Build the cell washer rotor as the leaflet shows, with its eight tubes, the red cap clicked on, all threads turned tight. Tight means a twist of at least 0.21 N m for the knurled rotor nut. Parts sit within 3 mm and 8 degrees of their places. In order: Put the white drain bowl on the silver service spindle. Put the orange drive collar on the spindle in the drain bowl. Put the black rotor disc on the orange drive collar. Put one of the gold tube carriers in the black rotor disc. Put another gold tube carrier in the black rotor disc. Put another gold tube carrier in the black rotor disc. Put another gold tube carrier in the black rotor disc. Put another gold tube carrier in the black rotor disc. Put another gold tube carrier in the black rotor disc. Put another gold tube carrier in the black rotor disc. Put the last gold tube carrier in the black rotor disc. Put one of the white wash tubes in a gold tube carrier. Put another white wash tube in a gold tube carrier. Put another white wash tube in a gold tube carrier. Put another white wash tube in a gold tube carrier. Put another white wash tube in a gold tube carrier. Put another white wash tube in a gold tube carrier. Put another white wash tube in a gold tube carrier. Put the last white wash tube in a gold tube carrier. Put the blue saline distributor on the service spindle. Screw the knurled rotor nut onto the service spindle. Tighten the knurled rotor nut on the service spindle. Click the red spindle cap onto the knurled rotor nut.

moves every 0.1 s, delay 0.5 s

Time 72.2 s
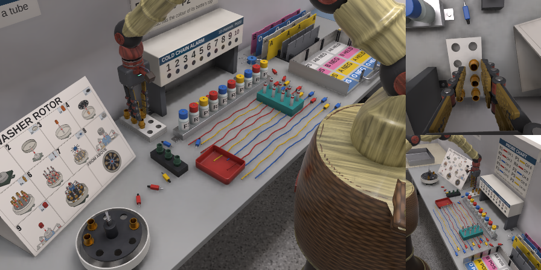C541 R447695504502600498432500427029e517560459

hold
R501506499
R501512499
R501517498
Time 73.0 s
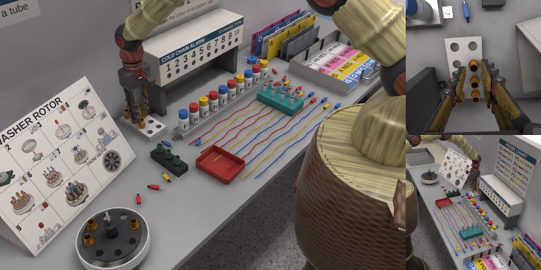C541 R447698503501600499432500427029e516561459

hold
hold
R501498500
hold
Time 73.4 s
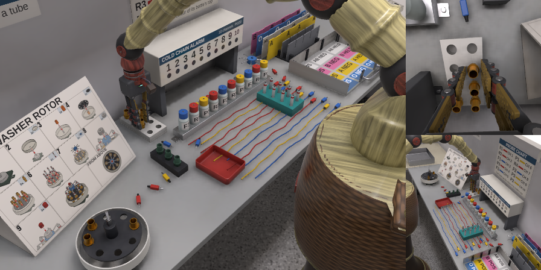C541 R447704503501600500432501427029e515566460

hold
hold
R501496499
R502485499
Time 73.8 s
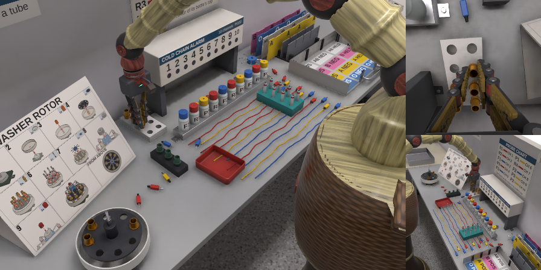C541 R447704503501600500432501427016e515566460

R504472498
R516462491
R528462480
R529464463
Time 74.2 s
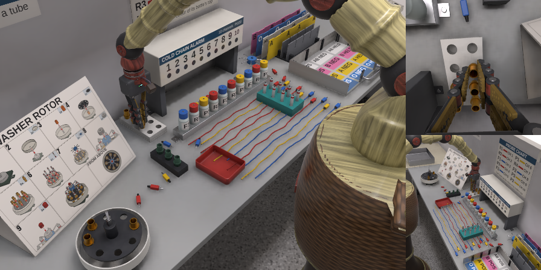C541 R447704503501600500432501427015e515566460

R524469448
R516475438499501499500
R511481434
R506485432
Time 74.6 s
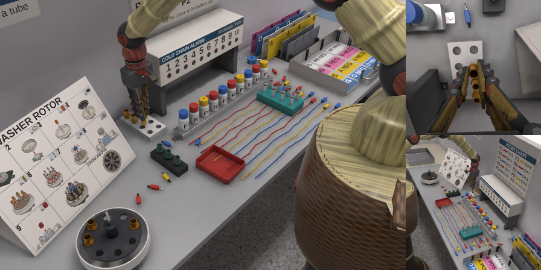C541 R449695502501600500432501427015e518557458

R505488432
R503489432499501499500
R502491432
R500492431499501500500
